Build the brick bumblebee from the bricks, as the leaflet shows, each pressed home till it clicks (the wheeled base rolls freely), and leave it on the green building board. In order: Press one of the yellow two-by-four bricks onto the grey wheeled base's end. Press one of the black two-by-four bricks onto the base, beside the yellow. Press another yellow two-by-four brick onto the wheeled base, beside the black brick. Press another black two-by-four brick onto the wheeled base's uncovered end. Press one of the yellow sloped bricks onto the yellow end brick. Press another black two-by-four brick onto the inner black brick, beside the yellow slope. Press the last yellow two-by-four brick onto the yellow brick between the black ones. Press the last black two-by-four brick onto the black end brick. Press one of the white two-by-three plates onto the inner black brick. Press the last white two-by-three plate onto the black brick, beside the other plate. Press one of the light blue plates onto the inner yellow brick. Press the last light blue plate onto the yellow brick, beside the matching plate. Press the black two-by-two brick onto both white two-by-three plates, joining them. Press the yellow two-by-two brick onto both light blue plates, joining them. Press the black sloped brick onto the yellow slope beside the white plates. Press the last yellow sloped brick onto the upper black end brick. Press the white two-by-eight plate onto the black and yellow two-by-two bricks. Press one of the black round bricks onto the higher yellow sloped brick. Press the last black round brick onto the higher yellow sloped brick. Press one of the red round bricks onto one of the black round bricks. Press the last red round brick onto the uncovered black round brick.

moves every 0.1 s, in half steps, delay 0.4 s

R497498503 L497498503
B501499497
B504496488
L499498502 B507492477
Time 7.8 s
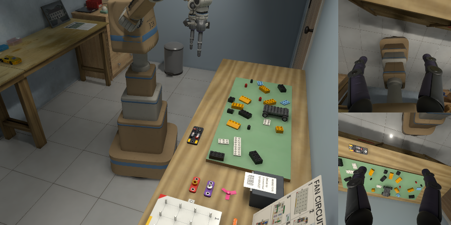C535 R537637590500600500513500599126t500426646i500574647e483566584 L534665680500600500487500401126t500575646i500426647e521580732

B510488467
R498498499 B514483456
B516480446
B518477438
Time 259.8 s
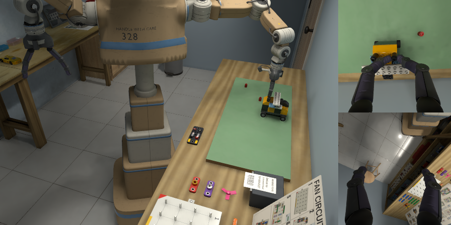C535 R390616476500600500599500516126t500426646i500574647e369544526 L631691570499600501536499593010t500512646i500486646e608593609

hold
hold
hold
L499500502
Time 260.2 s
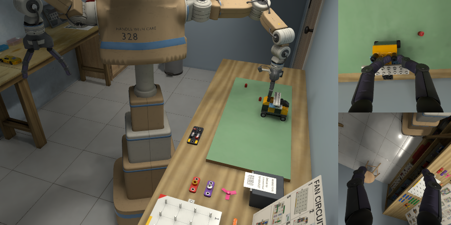C535 R390616476500600500599500516126t500426646i500574647e369544526 L631691570499600501536500593010t500512646i500486646e608593609

L499498502t500490496i500514495
Lt500497499i500505499
L497498503t500501500i500499500
Lt500503500i500497500
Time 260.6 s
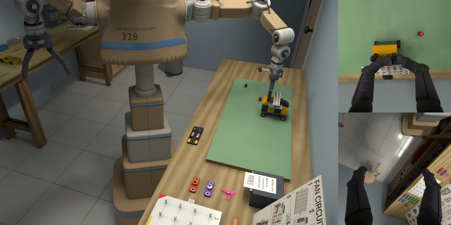C535 R390616476500600500599500516126t500426646i500574647e369544526 L631691570499600501536500593010t500512646i500486646e608593609

Lt500505500i500495500
Lt500507500i500494500
Lt500505500i500496500
Li500499500
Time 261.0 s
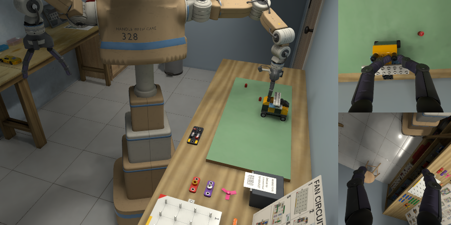C535 R390616476500600500599500516126t500426646i500574647e369544526 L631691570499600501536500593012t500514646i500485647e608593609

hold
hold
L499484502
L498470504
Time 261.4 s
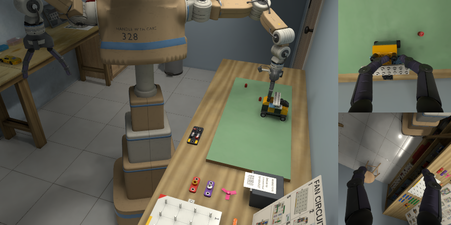C535 R390616476500600500599500516126t500426646i500574647e369544526 L631692570499600501536499593024t500520646i500480647e608593609

L493458515
L490452533500502500500
L485468568500504500500e483492562
L478488598500504500500e471488583
L473496613499504502500e461484590
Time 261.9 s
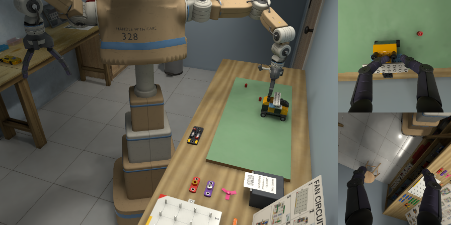C535 R390616476500600500599500516126t500426646i500574647e368544526 L631689570499600501536499593024t500521646i500480647e607592610

L474498616500506500500e454482587
L474498611500506500500i500499500e450482576
L472502615500506500500e446484572
L473510613500506500500e444490567
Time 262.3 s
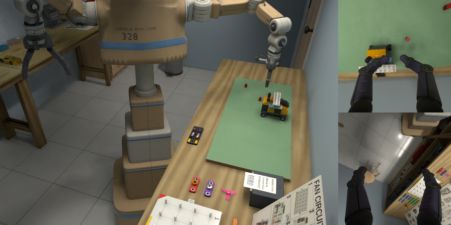C535 R390616476500600500599500516126t500426646i500574647e368544526 L628682584500600501538499593024t500521646i500480647e603589625

L474522611500506500500e449496554
L478542602500506500500e460510539
L481558586500504500500e472524527
L486570560500504500500e486538516
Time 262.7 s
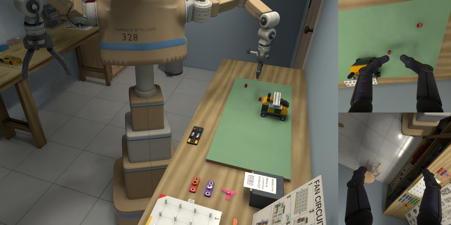C535 R390616476500600500599500516126t500426646i500574647e369545526 L622683609500600501542499591025t500521646i500480647e592585643

L491570533
L494556517
R497498501 L497530507
L497514501
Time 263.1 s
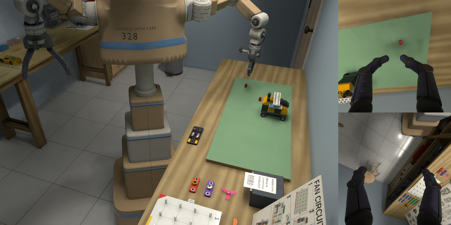C535 R390616476500600500599500516126t500426646i500574647e369544526 L618692631499600500546500589025t500521646i500479647e582588652

hold
L497498501
hold
hold
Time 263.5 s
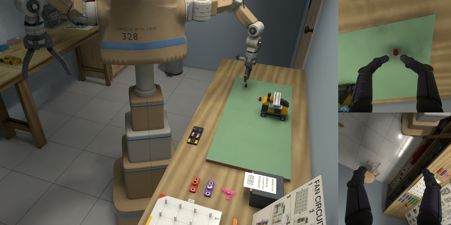C535 R391616476500600500599500516126t500426646i500574647e369544526 L617705635499600500547500588025t500521646i500479647e583595652

L501500503
L503502503
L504506502
L503512503
L501520503
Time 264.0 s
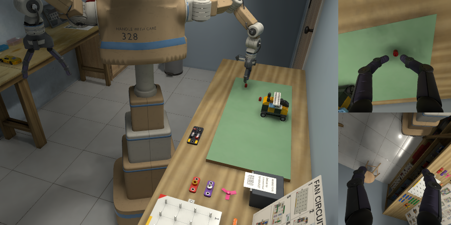C535 R390616476500600500599500516126t500426646i500574647e369544526 L617706635500600500546500589025t500521646i500479647e583596652

L499526502
L497522501
L497514501
L497506501
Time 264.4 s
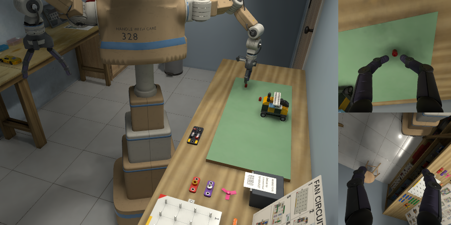C535 R390616476500600500599500516126t500426646i500574647e369544526 L618708636499600500546500589025t500521646i500479647e584598651

hold
hold
Lt500495500i500505500
hold
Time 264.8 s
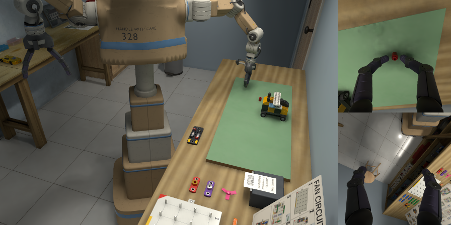C535 R390616476500600500599500516126t500426646i500574647e369544526 L618713635499600500547500589025t500521646i500479647e585601649

Lt500495500i500505500
Lt500495500i500505500
Lt500495500i500505500
Lt500499500i500502500
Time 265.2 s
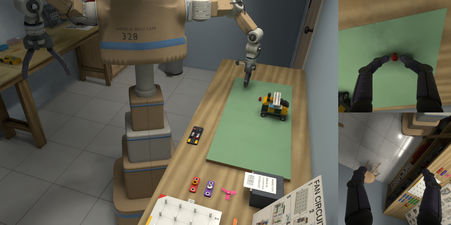C535 R390616476500600500599500516126t500426646i500574647e369544526 L618714635500600500546500589021t500518646i500481647e585602649

Lt500495498i500507497
Lt500491495i500514493
Lt500487494i500519491
hold
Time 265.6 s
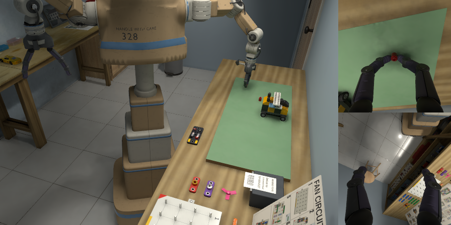C535 R390616476500600500599500516126t500426646i500574647e369544526 L618713635500600500546500589013t500514647i500485647e585602649

hold
L499484502
L499470502
L496448498t500489496i500515494
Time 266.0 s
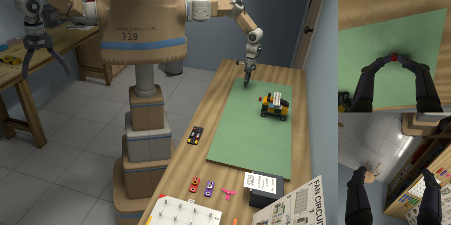C535 R390616476500600500599500516126t500426646i500574647e369544526 L618714635500600500546500589010t500513646i500486646e585602649

L498426490t500493498i500510497
L501410474500498500500t500494498i500509497e491446509
L504404453500496500500t500493497i500511496
L506414433499496502500t500491496i500513494
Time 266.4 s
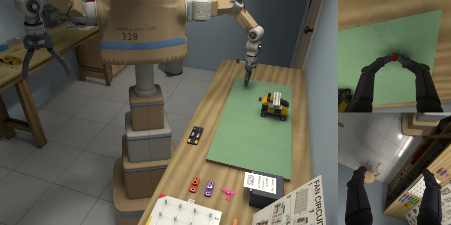C535 R390616476500600500599500516126t500426646i500574647e369544526 L618709635500600500546500589010t500513646i500486646e584599650

L507434416499496502500t500490496i500515494
L510452401499496502500t500489495i500517493
L510466390499496502500t500488495i500519492
L511480389499496502500e554516434
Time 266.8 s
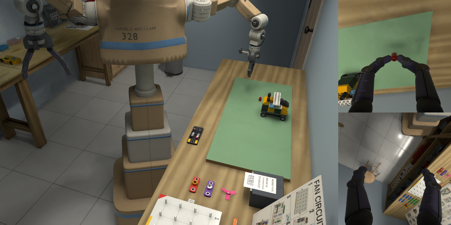C535 R390616476500600500599500516126t500426646i500574647e369544526 L619690628500600501545499589011t500513646i500486646e583588652

L511488389499494502500t500492497i500513495e554512428
L510492390t500495498i500508497e551506420
L508496390500496500500
L508500390500496500500
